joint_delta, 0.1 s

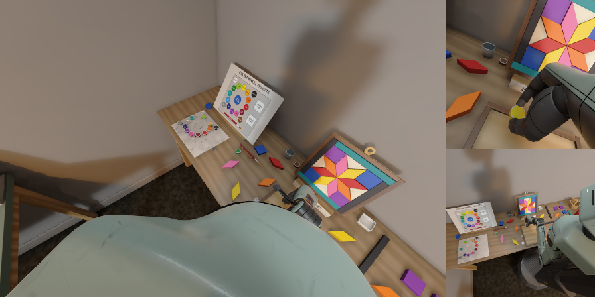R joints 28 -13 143 11 -92 10, 428 -102 75, 12 22 -97, 88 -48 0, 13, tips 20 32 148, 21 75 150, 9 54 76, -14 52 67. Torso joints 576. Base. Camera 92 37 765, 49 29 -82, 51 -86 0

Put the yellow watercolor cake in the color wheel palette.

R405501496453516575487t502515496i502486496m500500501r500500500 B500500500
